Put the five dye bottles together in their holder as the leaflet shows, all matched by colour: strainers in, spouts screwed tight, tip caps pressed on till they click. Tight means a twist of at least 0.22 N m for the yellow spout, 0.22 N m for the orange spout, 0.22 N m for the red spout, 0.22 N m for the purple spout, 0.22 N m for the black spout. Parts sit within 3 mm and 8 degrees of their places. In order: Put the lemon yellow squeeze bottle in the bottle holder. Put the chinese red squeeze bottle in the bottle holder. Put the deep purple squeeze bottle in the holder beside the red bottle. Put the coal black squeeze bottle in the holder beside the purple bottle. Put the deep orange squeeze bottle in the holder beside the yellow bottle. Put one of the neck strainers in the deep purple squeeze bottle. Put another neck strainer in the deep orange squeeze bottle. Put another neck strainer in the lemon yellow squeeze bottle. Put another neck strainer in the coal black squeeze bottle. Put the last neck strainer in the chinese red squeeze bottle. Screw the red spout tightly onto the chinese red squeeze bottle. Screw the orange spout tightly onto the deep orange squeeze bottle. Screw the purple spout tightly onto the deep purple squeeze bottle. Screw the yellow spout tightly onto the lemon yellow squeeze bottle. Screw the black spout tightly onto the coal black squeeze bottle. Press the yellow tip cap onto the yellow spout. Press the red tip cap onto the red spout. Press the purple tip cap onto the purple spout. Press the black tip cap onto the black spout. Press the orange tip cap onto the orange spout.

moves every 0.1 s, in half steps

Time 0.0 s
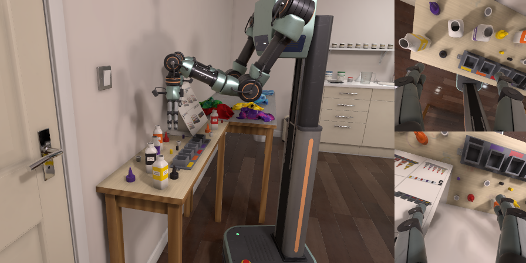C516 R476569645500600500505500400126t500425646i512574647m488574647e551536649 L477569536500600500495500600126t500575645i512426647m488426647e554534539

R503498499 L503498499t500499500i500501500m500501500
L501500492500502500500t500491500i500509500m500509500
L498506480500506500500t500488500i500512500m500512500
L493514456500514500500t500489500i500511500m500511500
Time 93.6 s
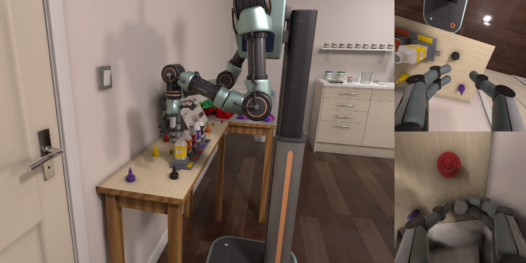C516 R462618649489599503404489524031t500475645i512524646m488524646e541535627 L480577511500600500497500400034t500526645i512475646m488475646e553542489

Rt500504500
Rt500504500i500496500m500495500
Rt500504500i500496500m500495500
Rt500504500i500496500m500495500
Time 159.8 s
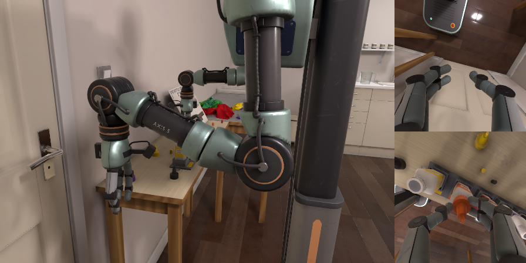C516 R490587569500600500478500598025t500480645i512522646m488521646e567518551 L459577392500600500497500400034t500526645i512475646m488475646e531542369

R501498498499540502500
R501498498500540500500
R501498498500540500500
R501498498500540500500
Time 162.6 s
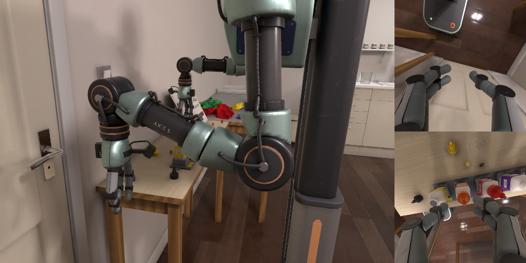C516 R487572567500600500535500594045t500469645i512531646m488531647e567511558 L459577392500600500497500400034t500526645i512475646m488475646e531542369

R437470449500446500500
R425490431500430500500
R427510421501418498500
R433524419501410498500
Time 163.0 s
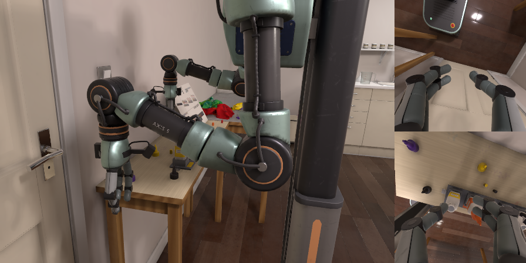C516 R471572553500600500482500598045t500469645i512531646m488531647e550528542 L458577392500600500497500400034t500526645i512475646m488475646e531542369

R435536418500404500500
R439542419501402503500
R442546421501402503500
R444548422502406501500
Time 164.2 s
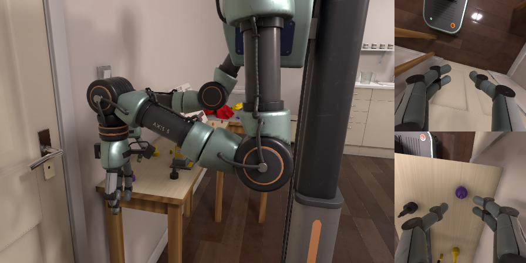C516 R438601509500600500400500508045t500469645i512531646m488531647e516535494 L458578392500600500497500400034t500526645i512475646m488475646e531542369

R495506491
hold
R503498499500498500500
hold
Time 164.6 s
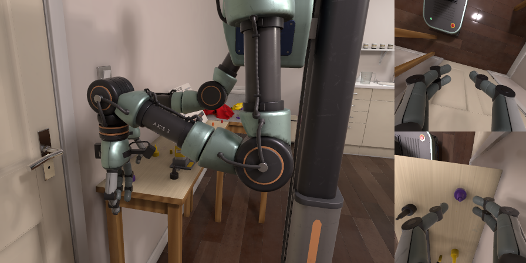C516 R438601508500600500400500507045t500469645i512531646m488531647e515534493 L458577392500600500497500400034t500526645i512475646m488475646e531542369

hold
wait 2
R503498503
R503500503
hold
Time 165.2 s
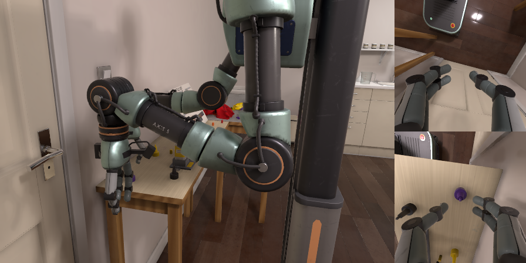C516 R438601509500600500400500507045t500469645i512531646m488531647e515534494 L458577392500600500497500400034t500526645i512475646m488475646e531542369

hold
hold
R502510501
R502524501
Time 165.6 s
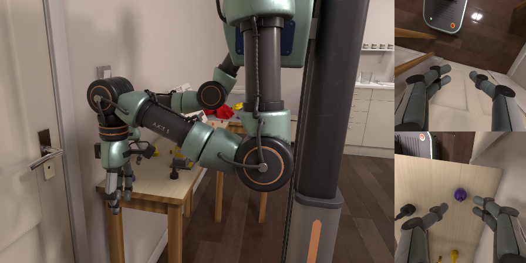C516 R438603509500600500400500508045t500469645i512531646m488531647e515534494 L458577392500600500497500400034t500526645i512475646m488475646e531542369

R502540501
R500550500
R502552501
R503546499
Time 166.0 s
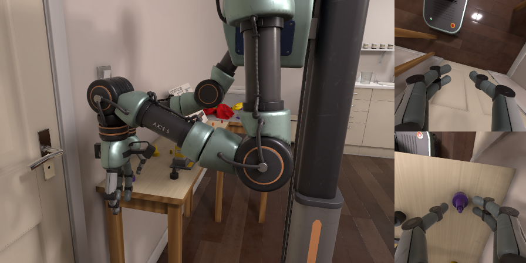C516 R438614509501600500400501508045t500469645i512531646m488531647e513533495 L458577392500600500497500400034t500526645i512475646m488475646e531542369

R503534499
R502520501
hold
hold
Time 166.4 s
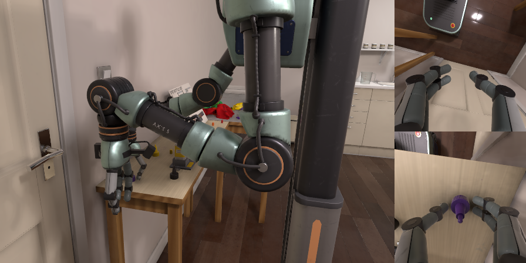C516 R438618509500600500400500508045t500469645i512531646m488531647e511532496 L458577392500600500497500400034t500526645i512475646m488475646e531542369

hold
hold
R503500499t500505500i500496500m500494499
R503502499
Ri500496500m500495500
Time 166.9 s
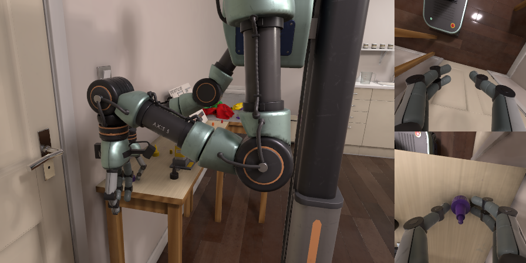C516 R438619509500600500400500508037t500473645i512528646m488526646e511532496 L458577392501600500497500400034t500526645i512475646m488475646e531542369

Rt500505500i500496500m500496500
Rt500505500i500496500m500496500
Ri500496500m500495500
Rt500505500i500496500m500495500
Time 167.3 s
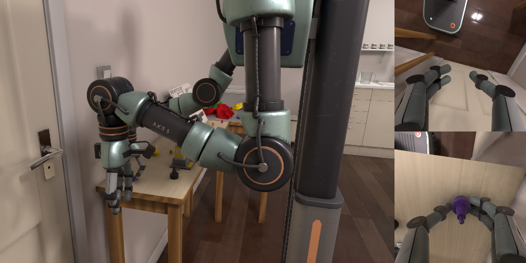C516 R438618509500600500400500508030t500476646i512524646m488523647e511532496 L458577392500600500497500400034t500526645i512475646m488475646e531542369

Rt500499500i500496500m500501500
Rt500506498i500496499m500496499
R502496501t500518493i500488496m500487495
R505484504t500528487i500481493m500479492
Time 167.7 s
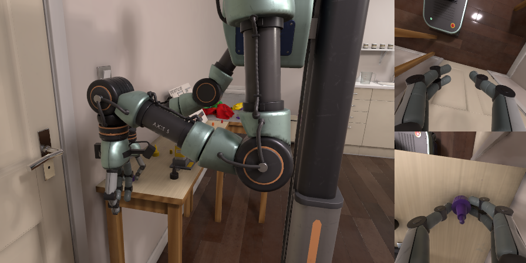C516 R438618509500600500400500508027t500478645i512523646m488522646e511532496 L458577392500600500497500400034t500526645i512475646m488475646e531542369

R507472514500498500500t500521491i500485495m500483494
R519468543500490500500t500521492i500484495
R530466572500482500500m500483495
R538468588500476500500t500521491i500483494m500482494
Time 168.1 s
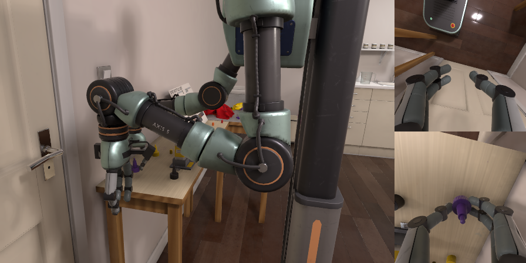C516 R442611520500600500400500498026t500479645i512523646m488522646e517535500 L458578392501600500497500400034t500526645i512475646m488475646e531542369

R541466596500472500500t500522491i500482494
R543466597500468500500t500523490i500481493m500480493
R545464598500464500500t500524489
R545464593500462500500i500480493
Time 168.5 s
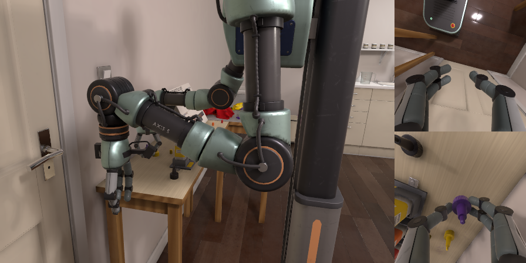C516 R450605539500600500403500477026t500479645i512523646m488522646e525536514 L458577392501600500497500400034t500526645i512475646m488475646e531542369

R544462591500462500500
R547462594500458500500
R548462592500458500500
R549462593500456500500
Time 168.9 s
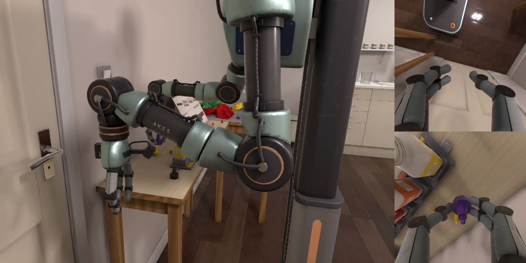C516 R461596561499600500417500445026t500479645i512523646m488522646e534533530 L458577392501600500497500400034t500526645i512475646m488475646e531542369

R548460590500456500500
R549460588500458500500
R551462589501458498500t500520492i500484494m500483494
R553464586501460498500i500484495
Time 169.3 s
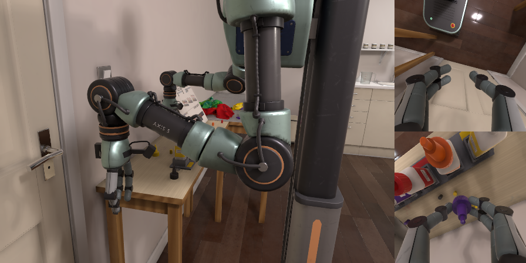C516 R472588581500600500439500421026t500479645i512523646m488522646e542525545 L459577392500600500497500400034t500526645i512475646m488475646e531542369

R553464584500460500500
R557464585500462500500
R565468587500464500500
R571478578500468500500
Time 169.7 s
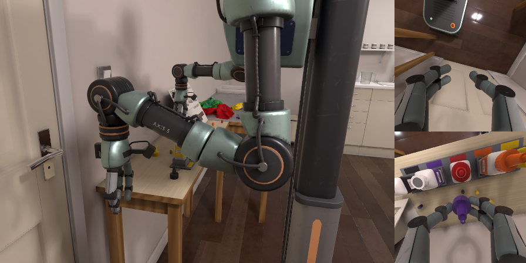C516 R484582600500600500462500407026t500479645i512523646m488522646e550515556 L458577392500600500497500400034t500526645i512475646m488475646e531542369

R575488569500472500500
R575498554502476501500
R566504535502482501500
R545504517500490500500
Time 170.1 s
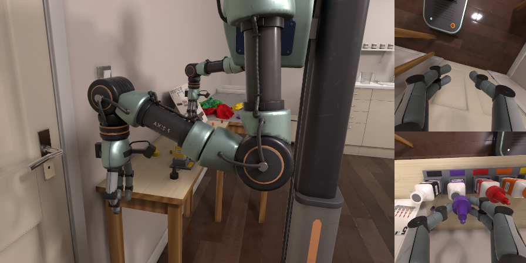C516 R499582610500600500478500403026t500479645i512523646m488522646e560506562 L459577392500600500497500400034t500526645i512475646m488475646e531542369

R527502509500496500500
R514500504500498500500
hold
R503498497
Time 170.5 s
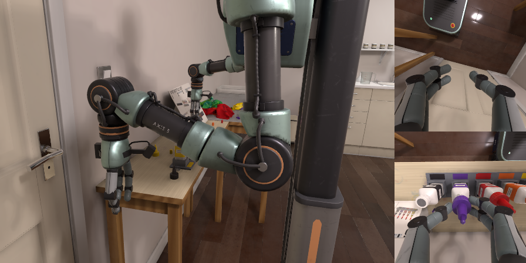C516 R501582612500600500479500402026t500479645i512523646m488522646e562504563 L458577392500600500497500400034t500526645i512475646m488475646e531542369

R503498497
hold
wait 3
R500496496
R501496494
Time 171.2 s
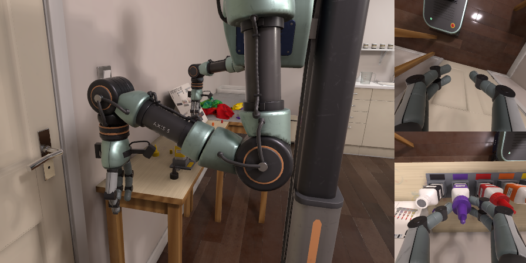C516 R501582611500600500479500402026t500479645i512523646m488522646e562504563 L458577392500600500497500400034t500526645i512475646m488475646e531542369

hold
hold
hold
R500498500
R499500502
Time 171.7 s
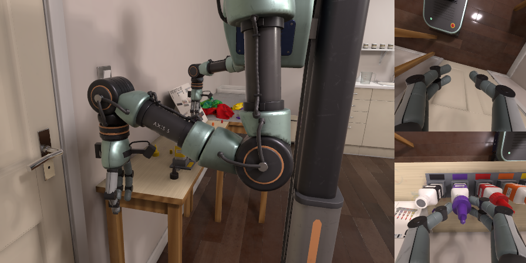C516 R501582611500600500479500402026t500479645i512523646m488522646e562504563 L459577392500600500497500400034t500526645i512475646m488475646e531542369

R501504503500498500500
R502506501
R503508499
R502508496
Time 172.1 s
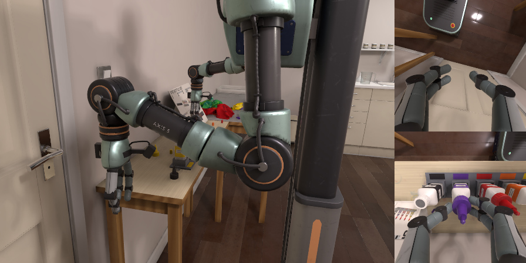C516 R501584612500600500480500402026t500479645i512523646m488522646e560505562 L458577392500600500497500400034t500526645i512475646m488475646e531542369

R502506496
R501506498
R501508498t500521492i500482494m500482494
R501498498t500524489i500479492m500479492
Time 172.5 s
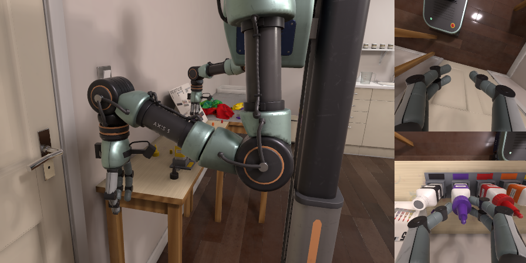C516 R501585612500600500480500402026t500479645i512523646m488522646e560506562 L459577392500600500497500400034t500526645i512475646m488475646e531542369

Rt500526488i500478491m500478491
hold
R503498499m500478492
hold
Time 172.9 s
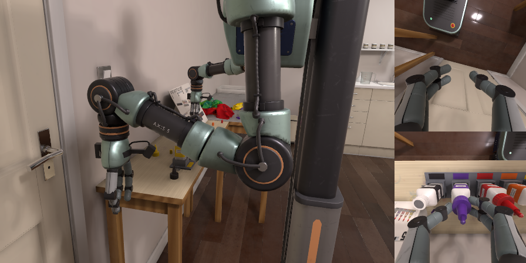C516 R501585612500600500480500402025t500479645i512522646m488522646e560506562 L458577392500600500497500400034t500526645i512475646m488475646e531542369

hold
Rt500525489i500479492m500479492
R501498498500502500500t500519493i500484495m500484495
R501500498500506500500t500521492i500483494m500483494
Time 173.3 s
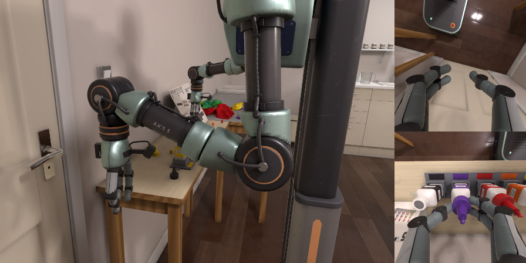C516 R501585612500600500479500402026t500479645i512522646m488522646e560506562 L459577392500600500497500400034t500526645i512475646m488475646e531542369

R503500499500514500500t500520492
R503500497500522500500t500522491i500482494m500481494
R503502497500532500500t500525489i500479492m500479492
R503500499500544500500t500528487i500477491m500477491
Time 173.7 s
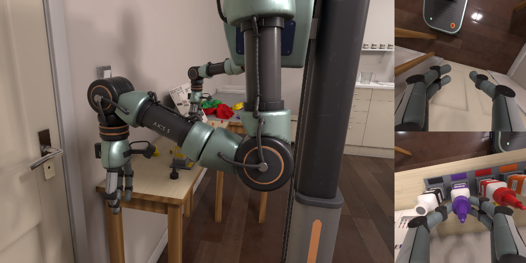C516 R501586612500600500460500408026t500479645i512522646m488522646e560506562 L459577392500600500497500400034t500526645i512475646m488475646e531542369

R503500499500556500500
R502498496502562501500t500525488i500479492m500479492
R503498497502566501500t500521492i500483494m500483494
R503498497500572500500t500523490i500480493m500480493
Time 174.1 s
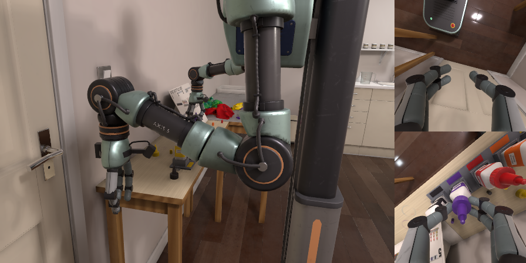C516 R502586612500600500423500436026t500479645i512522646m488522646e561506562 L458577392500600500497500400034t500526645i512475646m488475646e531542369

R503500497500574500500t500526488i500478492m500478492
R502502496500578500500t500528487i500477491m500477491
R502502496500578500500
R502500494500578500500
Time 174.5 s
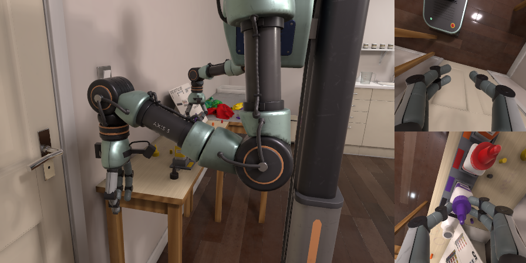C516 R502587612500600500401500488025t500479645i512522646m488521646e560507562 L458577392500600500497500400034t500526645i512475646m488475646e531542369

R502500494500578500500t500525489i500480492m500479492
R502500496500580500500t500519493i500484495m500484495
R502500496500578500500t500521492i500483494m500483494
R502500496500580500500t500524490i500481493m500480493
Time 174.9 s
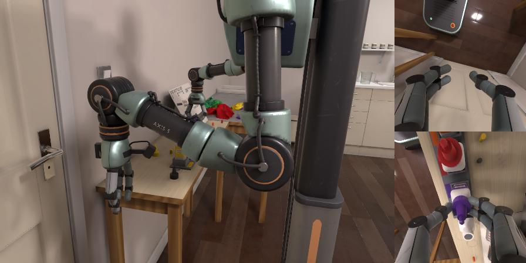C516 R502587611500600500408500539026t500479645i512522646m488522646e560507561 L459577392500600500497500400034t500526645i512475646m488475646e531542369

R502500496500580500500t500527488i500479492m500478492
R502500496500578500500t500528486i500478491m500477491
R502500496500578500500
R500500496500578500500
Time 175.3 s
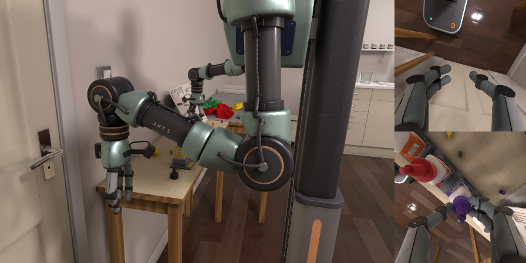C516 R502587611500600500451500587025t500479645i512522645m488521646e560507561 L459577392500600500497500400034t500526645i512475646m488475646e531542369

R500500496500580500500
R500500496500578500500
R499500497500578500500
R499500497500580500500
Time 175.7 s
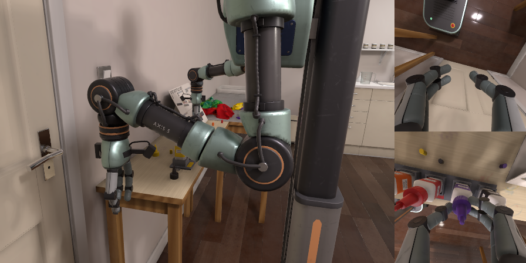C516 R501587611500600500507500600025t500479645i512522645m488521646e560507561 L459577392500600500497500400034t500526645i512475646m488475646e531542369

R499500497500580500500
R501500498499578502500
R501500498501580503500
R501500498500580500500
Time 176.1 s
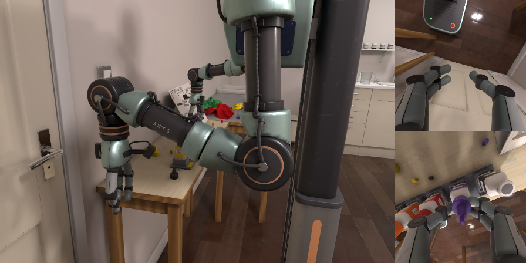C516 R501587611500600500556500583025t500479645i512522645m488521646e560507561 L458577392500600500497500400034t500526645i512475646m488475646e531542369

R501500498500578500500
R498500499500578500500
R500500500500580500500
R500500500500580500500
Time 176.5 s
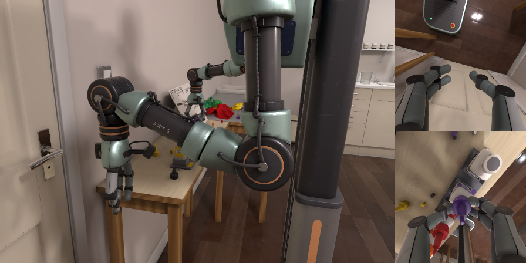C516 R501587611500600500595500532025t500479645i512522645m488521646e559508561 L459577392500600500497500400034t500526645i512475646m488475646e531542369

R500500500500578500500
R502500501502578501500
R503500499502578501500
R503500499499576502500
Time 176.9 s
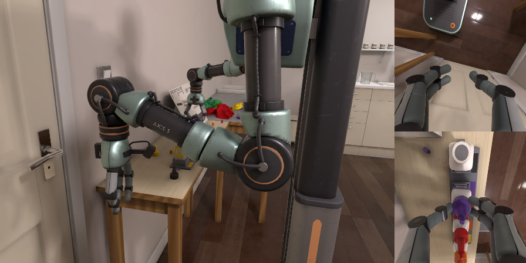C516 R501587611500600500598500481025t500479645i512522645m488521646e559508561 L459577392500600500497500400034t500526645i512475646m488475646e531542369

R502500501499548502500
R502500501500518500500
R501500498
hold
Rt500522491i500482494m500481494
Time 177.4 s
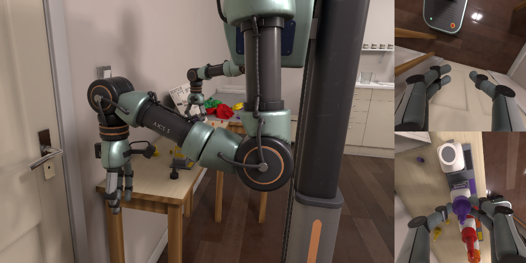C516 R500587611500600500591500459025t500479645i512522645m488521646e558508561 L459577392500600500497500400034t500526645i512475646m488475646e531542369

R503498499502496501500t500509497i500493498m500493498
R503498499502494501500t500499500i500501500m500501500
R503498499500492500500t500498500i500502500m500502500
R503496499500488500500t500497500i500503500m500503500
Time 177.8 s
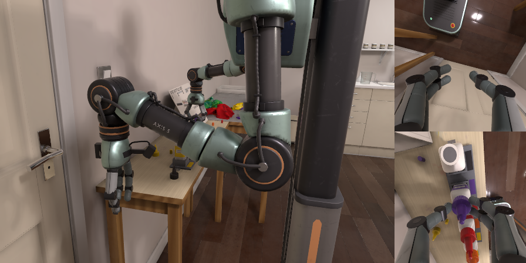C516 R501587612500600500592500462028t500478645i512523646m488523646e559508561 L459577392500600500497500400034t500526645i512475646m488475646e531542369

R501496498500454500500i500503500m500503500
R502496496500414500500t500498500
R502496496500394500500t500498500i500501500
R502496496500390500500t500498500m500501500
